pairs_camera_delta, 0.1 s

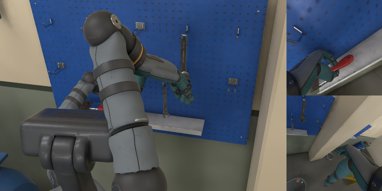R 30 17 685, 6 84 55, 88 -30 37, 96, tips 15 -12 123, 21 106 124, 4 106 125, -13 107 122, -28 104 102. L -141 48 1392, 6 84 55, -29 54 -79, 17, tips 16 -31 124, 23 -63 125, 6 -63 125, -10 -43 56, -22 -42 51. Camera 842, -6 -84 -54

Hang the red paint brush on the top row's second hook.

R: position x=+0 y=+0 z=+0 | L: position x=-1 y=-4 z=-5 grip=-15 thumb thumb_x=+2 thumb_y=-22 thumb_z=-8 index index_x=-2 index_y=+11 index_z=-3 middle middle_x=-1 middle_y=+10 middle_z=-4 ring ring_x=+0 ring_y=+0 ring_z=+0 little little_x=+0 little_y=+0 little_z=+0
